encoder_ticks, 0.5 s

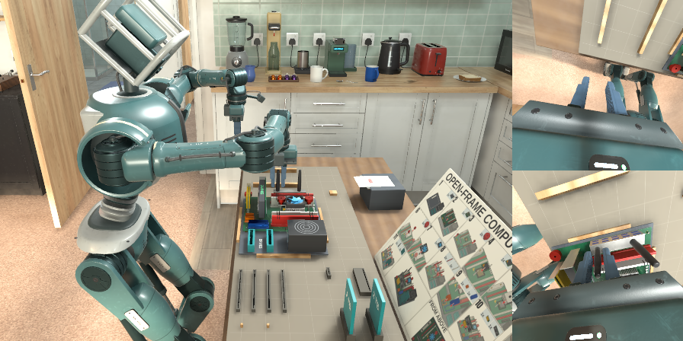R joints 92 -4 -94 78 -87 86 -8, 422 104 88, 0 0 -100, 100 -1 0, 20. L joints 121 89 -105 137 -78 100 49, 284 327 163, 0 0 -100, 0 -100 0, 31. Torso joints 391. Base. Camera 376 -1080 683, -2 91 -42, 100 2 0
3094,2004,978,2934,1052,3032,1957,20,3420,3055,854,3605,1161,3184,2609,31,391,0,0,2048

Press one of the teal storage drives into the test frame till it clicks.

3181,2070,1052,2960,1123,3122,1924,20,3420,3052,854,3605,1162,3184,2611,31,391,0,0,2048
